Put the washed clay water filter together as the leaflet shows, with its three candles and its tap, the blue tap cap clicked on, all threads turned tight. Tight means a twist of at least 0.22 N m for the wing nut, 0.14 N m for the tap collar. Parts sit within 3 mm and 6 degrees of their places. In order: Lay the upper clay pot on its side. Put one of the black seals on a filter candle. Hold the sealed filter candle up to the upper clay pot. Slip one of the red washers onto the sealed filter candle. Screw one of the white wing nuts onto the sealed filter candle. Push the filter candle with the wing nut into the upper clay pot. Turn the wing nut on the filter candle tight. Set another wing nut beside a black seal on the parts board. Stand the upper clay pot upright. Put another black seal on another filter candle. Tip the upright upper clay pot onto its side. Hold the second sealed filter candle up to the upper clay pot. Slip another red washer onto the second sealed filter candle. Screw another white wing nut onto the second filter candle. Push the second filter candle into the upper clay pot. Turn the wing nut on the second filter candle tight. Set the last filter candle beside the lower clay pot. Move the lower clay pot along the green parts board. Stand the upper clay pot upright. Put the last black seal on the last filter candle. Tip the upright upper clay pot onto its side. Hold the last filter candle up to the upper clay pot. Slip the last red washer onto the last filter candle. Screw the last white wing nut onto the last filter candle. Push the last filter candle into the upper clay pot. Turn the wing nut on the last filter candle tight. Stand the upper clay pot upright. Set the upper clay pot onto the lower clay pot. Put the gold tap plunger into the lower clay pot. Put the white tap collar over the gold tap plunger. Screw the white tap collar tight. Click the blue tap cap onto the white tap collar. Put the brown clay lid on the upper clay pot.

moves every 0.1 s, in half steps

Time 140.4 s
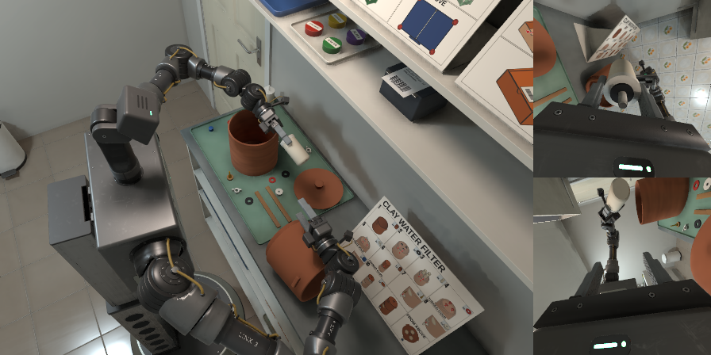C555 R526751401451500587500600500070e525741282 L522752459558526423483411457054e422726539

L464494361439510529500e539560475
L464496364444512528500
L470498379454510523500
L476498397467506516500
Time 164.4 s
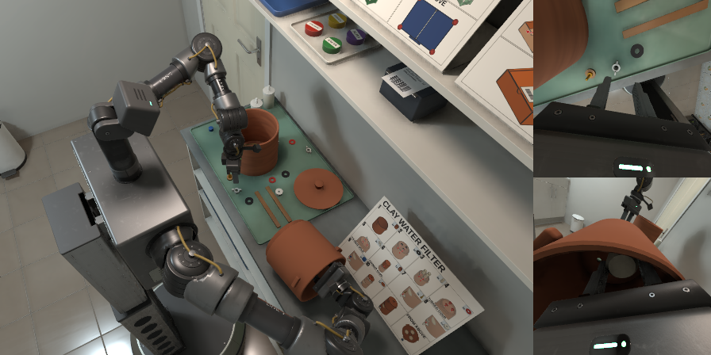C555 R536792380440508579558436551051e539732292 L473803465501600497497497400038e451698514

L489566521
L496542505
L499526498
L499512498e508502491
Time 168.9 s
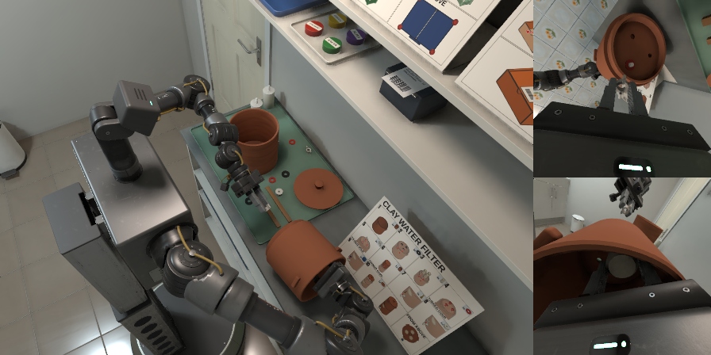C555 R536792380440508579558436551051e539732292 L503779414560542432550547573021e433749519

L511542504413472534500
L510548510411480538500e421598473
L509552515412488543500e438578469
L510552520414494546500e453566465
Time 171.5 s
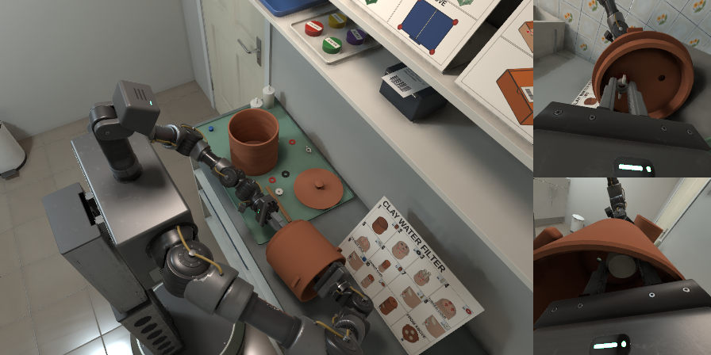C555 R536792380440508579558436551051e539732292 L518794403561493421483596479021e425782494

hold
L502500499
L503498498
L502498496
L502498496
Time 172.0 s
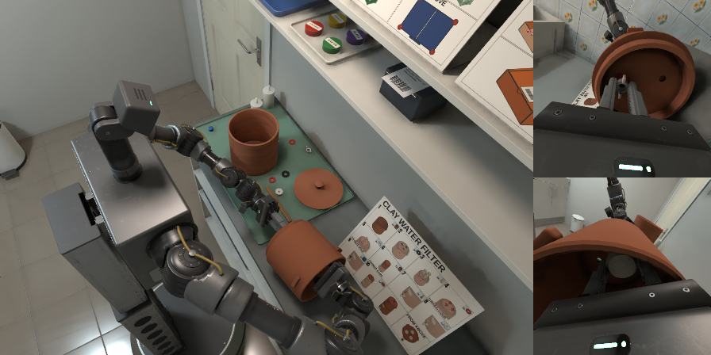C555 R536792380440508579558436551051e539732292 L519794402560493421483596479021e426782494

hold
L502500499
L503500498
L505498494
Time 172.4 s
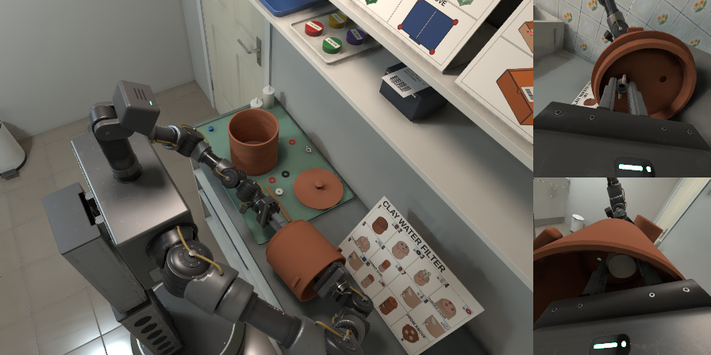C555 R536792380440508579558436551051e539732292 L519794402560493421483596479021e426783493

L504498492
L505498491
hold
L498500501
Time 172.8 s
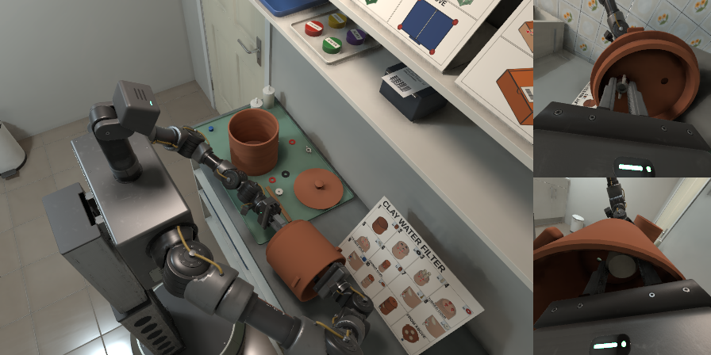C555 R536792380440508579558436551051e539732292 L520794400560493421483596479021e427783492

hold
L498500501
hold
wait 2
R500500500482502526500 L500500500519498475500
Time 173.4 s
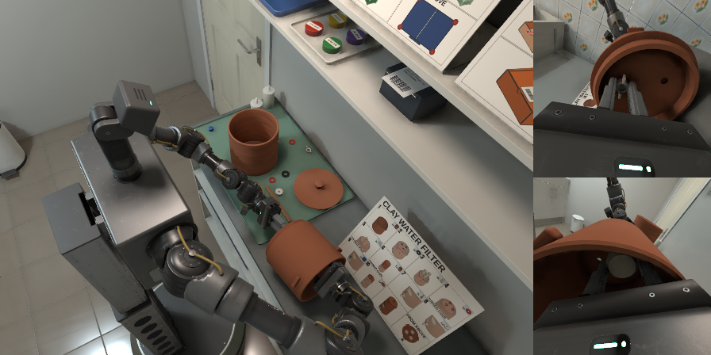C555 R536792380440508579559437551051e539732292 L520794401561493421484597479021e427783492

R500500500460506553500 L500500500538496448500
R498500501443508577500 L500500500555494425500
R497500500436508587500 L499500498564494416500e522474516
R497500500432510595500 L499500498569494409500
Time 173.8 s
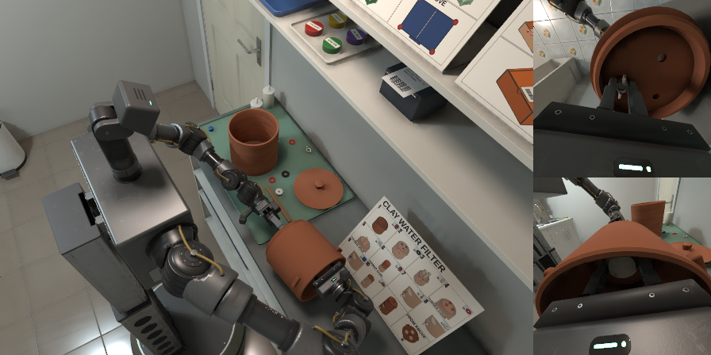C555 R536792380439508579579499561051e538734291 L520794400561493421535592519021e430780494

R498500501432510595500 L500500500569494409500e528472514
R499500498431510594500 L500500500568494408500
R499498498431508594500 L500498500566494409500e527474509
R497498500431510594500 L500498500568494408500
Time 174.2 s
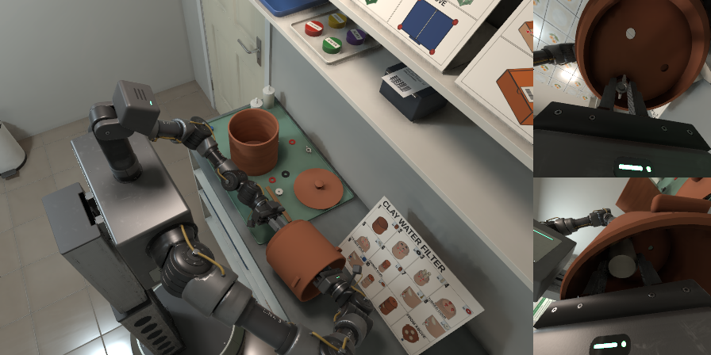C555 R536792380440508579558573537051e536736289 L520794401561493421576536555021e435775496

R497500500432510595500 L500498500568494408500e528472506
R497500500432508595500 L500498500568494408500
R500500500432508595500 L500498500568494408500e528474504
R498498501431508594500 L500500500568494408500
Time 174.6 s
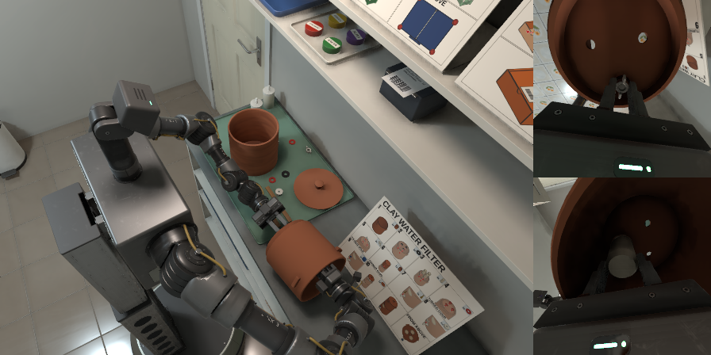C555 R536792380440507580499600490051e534739287 L521794401561494421570458557021e440770498

R497498500431508594500 L500500500566494409500e530474500
R497498500429508595500 L499498498568494408500
R498498501429508595500 L500498500569492406500
R500498500431508594500 L500498500569492409500e529472495
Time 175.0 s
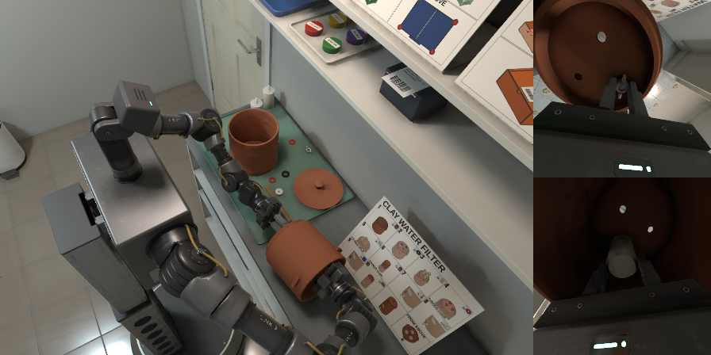C555 R535792380440507579441563449051e533742287 L521794401561492421522406526021e445765497

R500498500429508595500 L500500500569492409500
R500498500429510595500 L500500500569494409500
R498498501428510593500 L500500500569492409500e513486497
R498498501430508592500 L500498500569492409500e503496500
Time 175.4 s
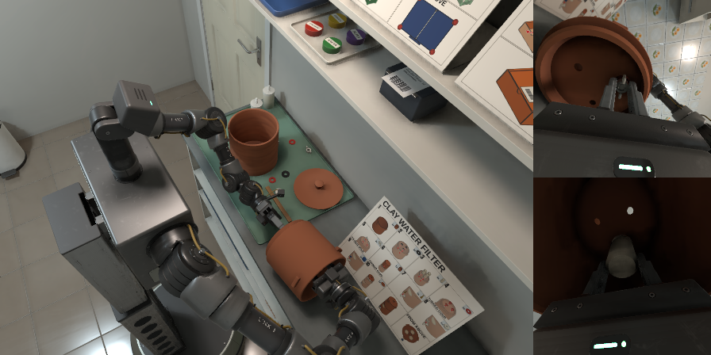C555 R535792380440508579421486441051e531745287 L521794400560492420461411479021e449761496

R498498501431508594500 L498500501569492409500
R498498501429510595500 L498500501570492408500e503496500
R500498500429510595500 L500500500570490408500e497502502
R500498500429508595500e496512508 L500500500570490408500
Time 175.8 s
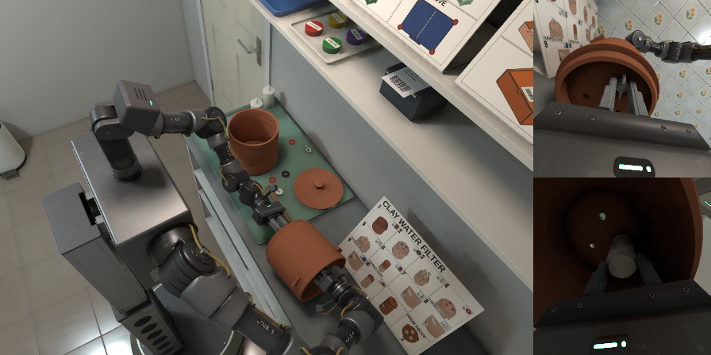C555 R536792380440508579451418471051e530749288 L521794400560493420423470444021e449761496

R500498503429508595500 L498498501570492408500e503498500
R501498502431510594500 L500498500569492409500
R498500501432510595500 L499500498567494410500
R498500501439508585500 L499500498561494418500
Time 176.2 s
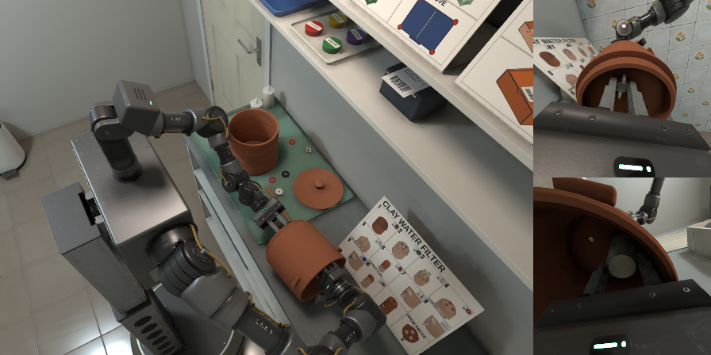C555 R536792380440508580512403519051e529752290 L521794400561494421432546443021e451760496

R498500501450506569500 L497500500550498431500e521482491
R498498501469502542500 L497500500531500458500
hold
hold
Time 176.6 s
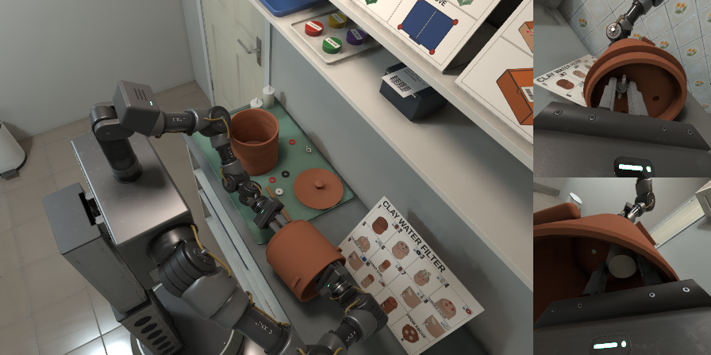C555 R536792380440508579536414536051e529755292 L521794400561493421447571453021e453758495

hold
R497498500500498500500
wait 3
L498500501500500500526
hold
hold
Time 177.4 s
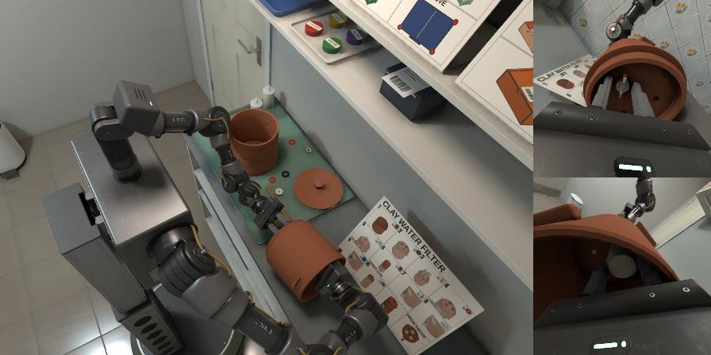C555 R536792380439508579535414536051e529755292 L520794400561493421447570453035e453758495

hold
R500500500501500502500 L497500500
hold
R498498501510500487500 L500500500491502512500
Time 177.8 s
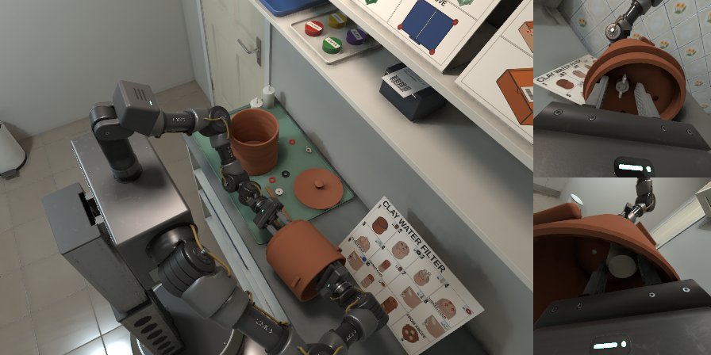C555 R536792380439508579535414536051e529755292 L520794400561493421446570453047e453758495

R498498501528498464500 L500500500474504535500
R498498501545494443500 L500500500455506560500
R498498501557492426500 L498498501443506577500
R497496500564492416500 L500498503436508584500e466530511
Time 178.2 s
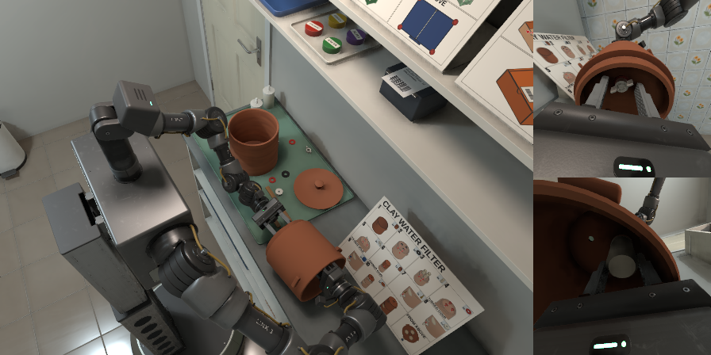C555 R536792380440508579494400505051e530753291 L521794400561493421424523440047e450761496

R497498500566492412500 L500498503436508587500
R497498500564492413500 L498500501436508587500
R497498500564490413500 L498500501436508587500
R497498500566490412500 L500500500434508588500
